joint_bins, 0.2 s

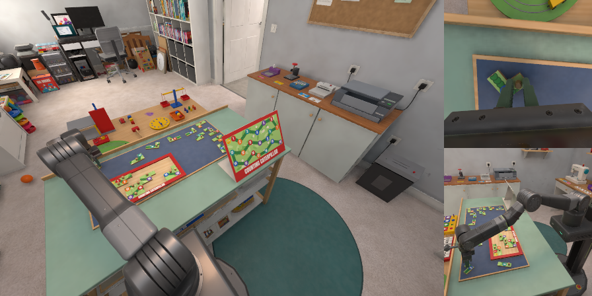R joints -14 85 20 -1 69 5, 837 130 793, 11 2 -99, 17 -99 0, 16. Torso joints 492. Base. Head -38 44. Camera -101 -49 1538, 57 -44 -69, -61 -79 0

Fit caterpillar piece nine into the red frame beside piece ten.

128 128 128 128 128 128 0 128 128 128 128 128 128
